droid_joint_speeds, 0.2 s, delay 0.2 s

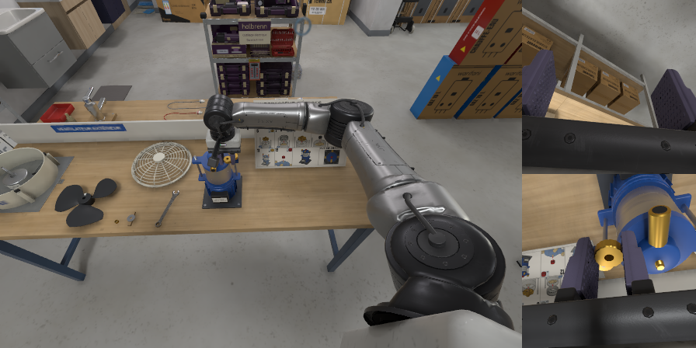R joints 60 64 -61 95 -102 92 -92, 513 -439 269, 0 0 -100, 87 49 0, 25. L joints 125 30 -109 76 -60 96 9, 580 193 589, 1 -2 -100, -56 -83 1, 94. Torso joints 461. Base. Head -62 52. Camera 195 -66 803, 29 -54 -79, -88 -47 0

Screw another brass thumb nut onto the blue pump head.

[0.31, -0.54, -0.14, -0.89, -0.09, 0.04, -1.74, 1.00, 0.00, 0.00, 0.00, 0.00, 0.00, 0.00, 0.00, 0.00, 0.000, 0.000, 0.000, 0.00, 0.00, 0.00]
